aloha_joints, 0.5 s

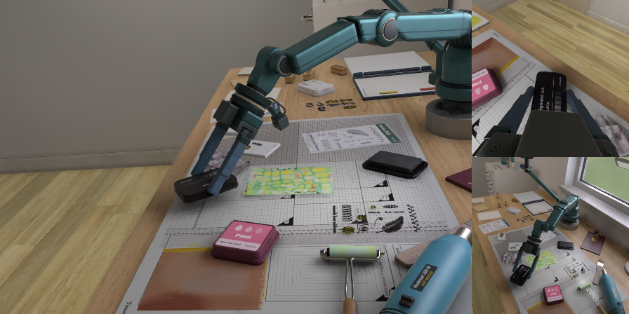R joints -8 73 31 0 35 1, 570 34 49, 65 8 -76, 13 -99 0, 68. Camera 712 775 412, -24 -88 -40, -94 31 -12
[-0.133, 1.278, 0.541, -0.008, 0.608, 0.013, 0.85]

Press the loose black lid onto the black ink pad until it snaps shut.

[0.003, 0.933, 1.034, 0.613, 0.622, -0.936, 0.73]
